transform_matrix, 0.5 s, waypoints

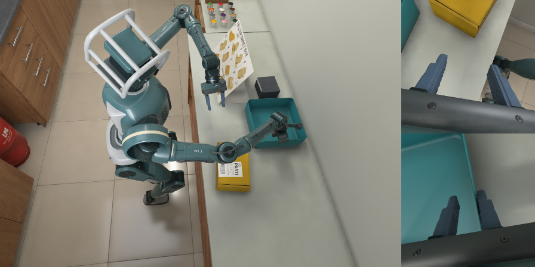R 712 -168 77, 41 -6 -91, -9 -100 2, 28. L 383 -1 209, 9 -57 -82, -99 -9 -5, 60. Base. Camera 123 -647 1142, 14 47 -87, 98 -19 6
right matrix: 0.909 -0.094 0.406 0.712 -0.077 -0.995 -0.057 -0.168 0.409 0.020 -0.912 0.077; gripper: 0.028
left matrix: 0.043 -0.995 0.094 0.383 -0.817 -0.089 -0.570 -0.001 0.575 -0.053 -0.816 0.209; gripper: 0.060
base: 0.000 0.000 0.000

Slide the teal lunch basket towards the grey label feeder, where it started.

right matrix: 0.909 -0.093 0.407 0.712 -0.077 -0.995 -0.056 -0.168 0.410 0.019 -0.912 0.077
left matrix: 0.043 -0.995 0.094 0.383 -0.817 -0.089 -0.570 -0.001 0.575 -0.052 -0.816 0.209
